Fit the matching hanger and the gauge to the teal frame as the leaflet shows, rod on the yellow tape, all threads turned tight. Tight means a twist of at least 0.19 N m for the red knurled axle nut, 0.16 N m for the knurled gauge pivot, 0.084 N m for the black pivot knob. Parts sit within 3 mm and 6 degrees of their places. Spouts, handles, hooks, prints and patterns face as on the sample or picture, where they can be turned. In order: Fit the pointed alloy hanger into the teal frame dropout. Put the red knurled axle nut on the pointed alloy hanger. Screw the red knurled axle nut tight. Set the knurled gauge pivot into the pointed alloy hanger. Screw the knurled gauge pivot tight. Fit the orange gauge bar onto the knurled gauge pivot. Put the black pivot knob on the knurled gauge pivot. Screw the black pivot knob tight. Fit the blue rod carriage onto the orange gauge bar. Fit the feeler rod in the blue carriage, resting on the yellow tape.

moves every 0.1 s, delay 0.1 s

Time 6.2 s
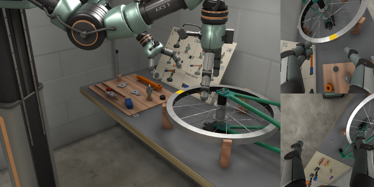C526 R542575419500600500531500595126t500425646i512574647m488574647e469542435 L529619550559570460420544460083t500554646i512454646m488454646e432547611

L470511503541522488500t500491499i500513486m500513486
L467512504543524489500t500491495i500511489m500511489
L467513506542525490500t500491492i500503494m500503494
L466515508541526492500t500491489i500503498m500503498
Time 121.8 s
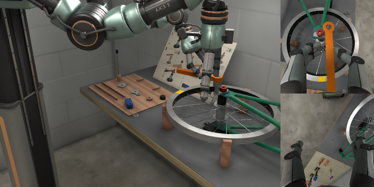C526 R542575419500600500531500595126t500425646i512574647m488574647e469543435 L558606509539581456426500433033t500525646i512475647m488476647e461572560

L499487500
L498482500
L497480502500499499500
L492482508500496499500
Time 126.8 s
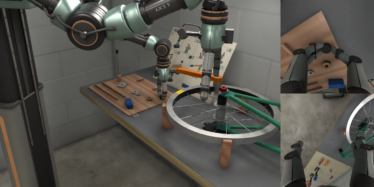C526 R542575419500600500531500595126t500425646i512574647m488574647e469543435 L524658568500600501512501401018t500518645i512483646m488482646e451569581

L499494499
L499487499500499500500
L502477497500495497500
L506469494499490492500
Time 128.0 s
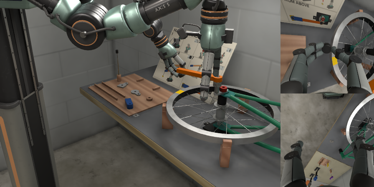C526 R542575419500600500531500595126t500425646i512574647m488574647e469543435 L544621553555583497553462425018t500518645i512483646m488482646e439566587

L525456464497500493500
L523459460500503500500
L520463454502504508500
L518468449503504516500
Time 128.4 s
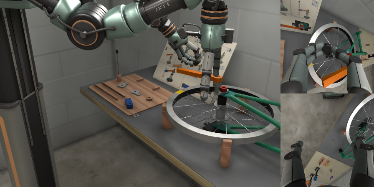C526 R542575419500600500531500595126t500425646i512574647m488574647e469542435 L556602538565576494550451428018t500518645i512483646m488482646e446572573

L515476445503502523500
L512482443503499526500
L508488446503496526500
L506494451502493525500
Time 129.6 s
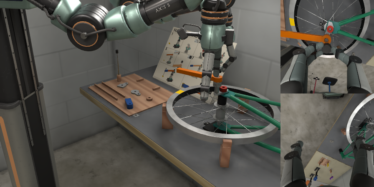C526 R542575419500600500531500595126t500425646i512574647m488574647e469543435 L567594494500600500578500437018t500518645i512483646m488482646e494549523

L500500501
L501500503501499499500
L502501505503497497500
L502504506503496497500
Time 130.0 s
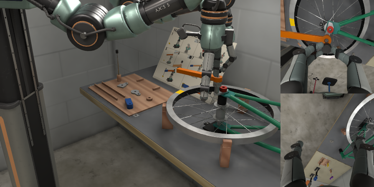C526 R542575419500600500531500595126t500425646i512574647m488574647e469543435 L568594494501600501578500438018t500518645i512483646m488482646e494549523

L501506505502497498500
L500507503
L499506501
L499506500
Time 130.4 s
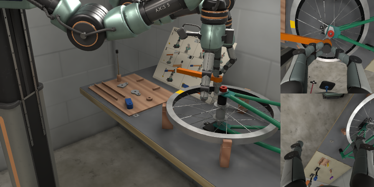C526 R542575419500600500531500595126t500425646i512574647m488574647e469543435 L569597496503600505581500441018t500518645i512483646m488482646e493550523

L499505500
L499503500
L498502500
hold
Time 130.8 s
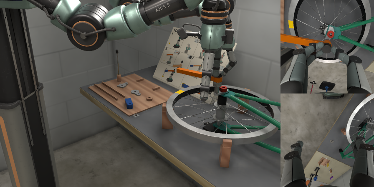C526 R542575419500600500531500595126t500425646i512574647m488574647e469543435 L569599496504600505581500441018t500518645i512483646m488483646e493550524

hold
L498502501500523500500
L497501501500546500500
L497502501501556500500
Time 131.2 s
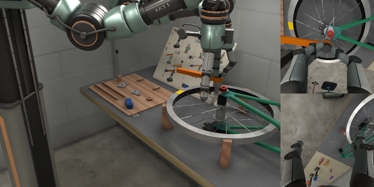C526 R542575419500600500531500595126t500425646i512574647m488574647e469543435 L569599496504600504573499431018t500518645i512483646m488483646e493550524

L497501500500558500500
L497501501500558500500
L497501501500557500500
L497501501500557500500
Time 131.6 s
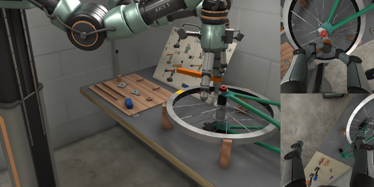C526 R542575419500600500531500595126t500425646i512574647m488574647e469543435 L568599496506600500498500400018t500518645i512483646m488483646e491553525

L497502501500558500500
L497501502500558500500
L498501502500559500500
L498502501500557500500
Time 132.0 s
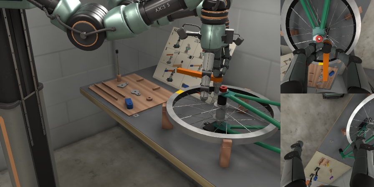C526 R542575419500600500531500595126t500425646i512574647m488574647e469543435 L568599497504600495424500435018t500518645i512483646m488483646e492553527

L498501502500557500500
L498501502501557500500
L499501501501559500500
L499501501500559501500
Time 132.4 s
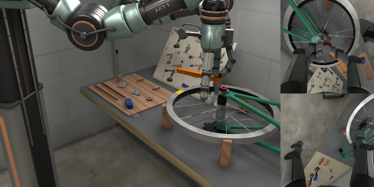C526 R542575419500600500531500595126t500425646i512574647m488574647e469543435 L568599497500600494401501512018t500518645i512483646m488483646e494551528

L499501501500557501500
L499501501500558500500
L499501501500558500500
L499501500500558500500
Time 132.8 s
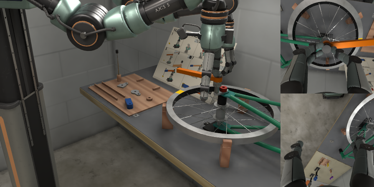C526 R542575419500600500531500595126t500425646i512574647m488574647e469543435 L569599497495600496444500583018t500518645i512483646m488483646e497548527

L499501500501558500500
L499501500501558500500
L499501500500559500500
L499500499500559500500
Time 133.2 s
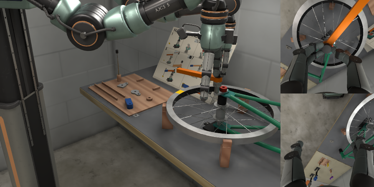C526 R542575419500600500531500595126t500425646i512574647m488574647e469543435 L569599497494600502525500597018t500518645i512483646m488483646e498546525

L498500499500557500500
L498500499501558500500
L498500499501558500500
L498500499500557500500
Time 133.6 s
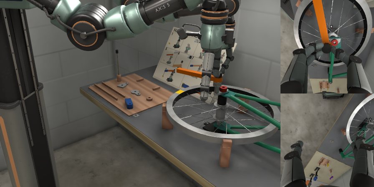C526 R542575419500600500531500595126t500425646i512574647m488574647e469543435 L569599497498600505589500546018t500518645i512483646m488483646e496547524

L498500500500542500500
L498500500500518500500
hold
hold
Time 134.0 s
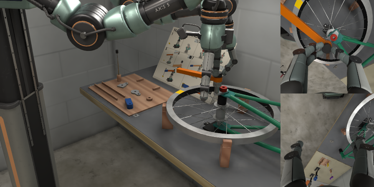C526 R542575419500600500531500595126t500425646i512574647m488574647e469543435 L569599496501600506599500490018t500518645i512483646m488483646e495548523

L498500501497500501500t500494498i500505499m500505499
L498500501494499501500t500499500i500501500m500501500
Lt500501500i500499500m500499500
L498500500498495500500t500502500i500498500m500497500
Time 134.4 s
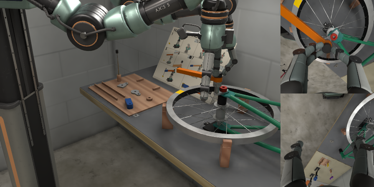C526 R542575419500600500531500595126t500425646i512574647m488574647e469543435 L569599497500600502599500490019t500518645i512483646m488482646e495549525

L498500500499476500500t500503500i500496500m500496500
L498500501500455500500t500503500i500496500m500496500
L498500501500446500500t500503500m500498500
L498499501500444500500i500498500
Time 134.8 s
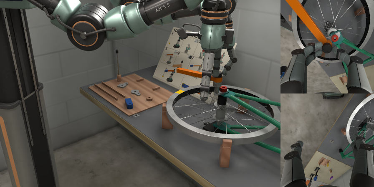C526 R542575419500600500531500595126t500425646i512574647m488574647e469543435 L569600497500600500597500524026t500522645i512479646m488479646e494550526

L498498501500443500500t500502500i500498500m500499500
L498498502500443500500
L498499501500442500500m500498500
L498499501500442500500t500501500
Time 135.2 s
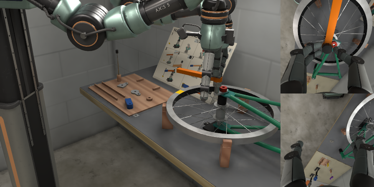C526 R542575419500600500531500595126t500425646i512574647m488574647e469543435 L569600497500600500547500588030t500524645i512477646m488478646e494550526

L498499500500443500500
L498499500500444500500
L498499500500444500500
L498498500500443499500
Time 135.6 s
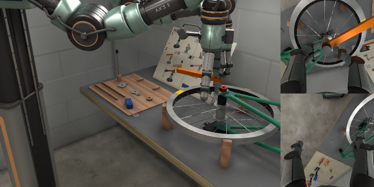C526 R542575419500600500531500595126t500425646i512574647m488574647e469543435 L568600497500600500465500594032t500525645i512476646m488476646e494550526

L498498500500443499500
L498499500500442500500
L498499500500444500500
L499499500500444500500
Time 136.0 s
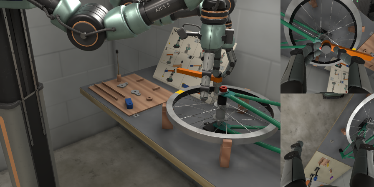C526 R542575419500600500531500595126t500425646i512574647m488574647e469543435 L568600497500600500407500536032t500525645i512476646m488476646e494550526

L499499499500444500500
L499499499500443499500
L498499500500444499500
L498499500500444500500
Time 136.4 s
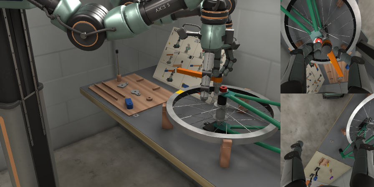C526 R542575419500600500531500595126t500425646i512574647m488574647e469543435 L568600496500600500411500454032t500525645i512476646m488476646e494550525

L499498500500443500500
L500498500500444500500
L500499500500443499500
L500499500500444499500
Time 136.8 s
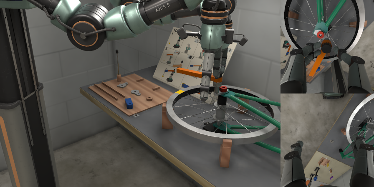C526 R542575419500600500531500595126t500425646i512574647m488574647e469543435 L568600496500600500474500403032t500525645i512476646m488476646e494550525

L499499501500444500500t500498500i500502500m500501500
L499499501500443500500t500495500i500505500m500504500
L499499501500444500500
L499499500500460500500t500495500i500504500m500504500
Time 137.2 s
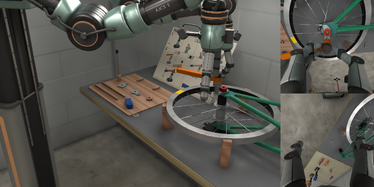C526 R542575419500600500531500595126t500425646i512574647m488574647e469543435 L569600496500600500555500416029t500523645i512478646m488477646e495549525

Lt500495500i500505500m500504500
Lt500498500m500504500
L498499501500501500500t500501500i500499500m500504500
L498499501500518500500t500497499i500502499m500501500
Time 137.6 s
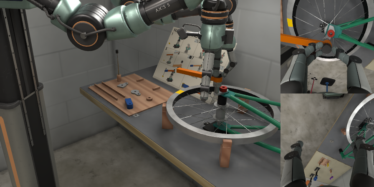C526 R542575419500600500531500595126t500425646i512574647m488574647e469543435 L569600496500600500580500441021t500519646i512482647m488481646e495549525

L498499500500540500500t500492497i500505498m500503499
L498499500500552500500t500488496i500508498m500504498
L497499500500556500500t500491497i500506498
L497499500499557500500t500490497i500508498m500505498
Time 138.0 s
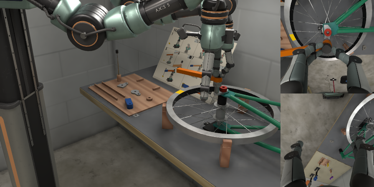C526 R542575419500600500531500595126t500425646i512574647m488574647e469543435 L569600496500600500543500410020t500519645i512482646m488482646e495549525

L497499501499558500500t500489496m500506498
L497498501500556500500i500509497
L498499501500556500500
L498499501500557500500
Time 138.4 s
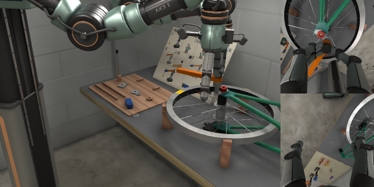C526 R542575419500600500531500595126t500425646i512574647m488574647e469543435 L568600496500600500462500407019t500518645i512482647m488482646e494550525

L498498501500556500500
L498499501500557500500
L498499501500557500500
L498498501500556500500
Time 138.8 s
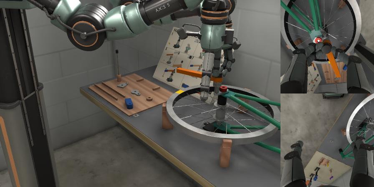C526 R542575419500600500531500595126t500425646i512574647m488574647e469543435 L568600497500600500403500477019t500518645i512482646m488482646e494550525

L499499501500556500500
L499499501500557500500
L499498501500557500500
L499499501500557500500
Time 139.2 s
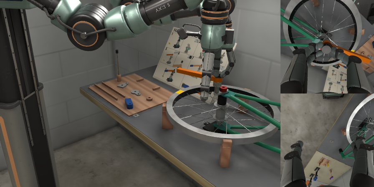C526 R542575419500600500531500595126t500425646i512574647m488574647e469543435 L568600497500600500412500548019t500518645i512482646m488482646e494550526

L499499501500558500500
L499499500500556500500
L499499500500557500500
L499498500500556500500
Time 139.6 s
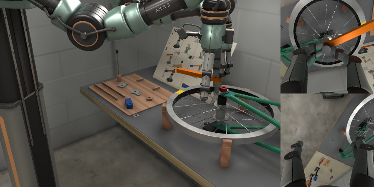C526 R542575419500600500531500595126t500425646i512574647m488574647e469543435 L569600497500600500478500598019t500518645i512482646m488482646e494550526

L499498500500558500500
L499499500500557500500
L498499500500557500500
L498498499500557500500
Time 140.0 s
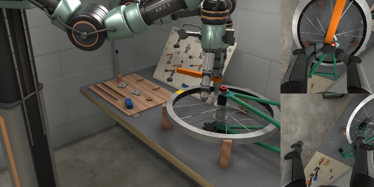C526 R542575419500600500531500595126t500425646i512574647m488574647e469543435 L569600497500600500558500582019t500518645i512482646m488482646e494550526

L498499499500558500500
L498499499500557500500
L498498500500546500500
L498498500500525500500
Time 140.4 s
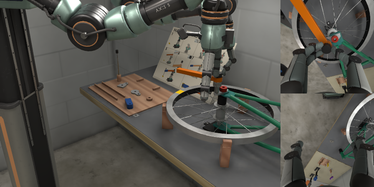C526 R542575419500600500531500595126t500425646i512574647m488574647e469543435 L569600497500600500599500512019t500518645i512482646m488482646e495549526

hold
hold
L498499501500500499500
hold
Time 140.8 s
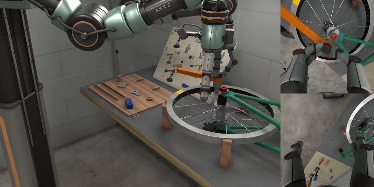C526 R542575419500600500531500595126t500425646i512574647m488574647e469543435 L569600497499600500599501490019t500518645i512482646m488482646e495549526

Lt500494498i500505499m500504499
L498499500500499500500t500499500i500501500m500501500
Lt500501500i500499500m500499500
L498498501500499500500t500502500i500497500m500497500
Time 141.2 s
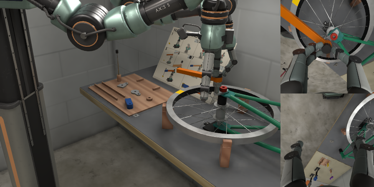C526 R542575419500600500531500595126t500425646i512574647m488574647e469543435 L569600497500600500599500490020t500519645i512482647m488482646e495550526

L498499501500489500500t500503500i500496500m500496500
L498499501500467500500t500503500i500496500m500495500
L499499501500450500500t500503500m500498500
L499498501500443500500
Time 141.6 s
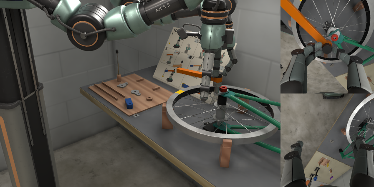C526 R542575419500600500531500595126t500425646i512574647m488574647e469543435 L569600497500600500599500512027t500522646i512478647m488478646e494550526

L498498501500443500500i500499500
L498499501500444500500t500501500i500499500m500499500
L498499501500443500500
L498499501500442500500
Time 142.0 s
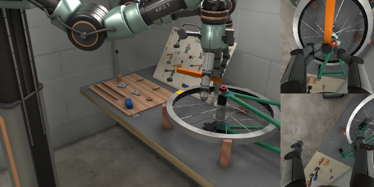C526 R542575419500600500531500595126t500425646i512574647m488574647e469543435 L569600497500600500558500581030t500524646i512477647m488477646e494550526

L497499501500443500500
L497499500500444500500
L498498500500444500500
L498498500500444500500
